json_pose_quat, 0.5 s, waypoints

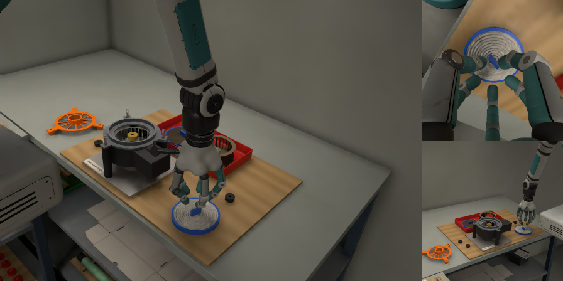R 486 -107 81, 0 0 -100, 95 -32 0, 38, tips 0 -27 146, 25 -9 146, 16 22 147, -15 22 146, -25 -8 147. Base. Camera -59 -485 652, 71 46 -53, 58 -81 7
{"arm": {"position": [0.486, -0.107, 0.081], "rotation": [0.000, 0.812, 0.583, -0.002], "gripper": 0.038, "thumb": [0.000, -0.027, 0.146], "index": [0.025, -0.009, 0.146], "middle": [0.016, 0.022, 0.147], "ring": [-0.015, 0.022, 0.146], "little": [-0.025, -0.008, 0.147]}, "base": [0.000, 0.000, 0.000]}

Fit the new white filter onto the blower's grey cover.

{"arm": {"position": [0.484, -0.107, 0.036], "rotation": [0.001, 0.821, 0.571, -0.002], "index": [0.025, -0.008, 0.146], "ring": [-0.015, 0.021, 0.146], "little": [-0.026, -0.009, 0.147]}}
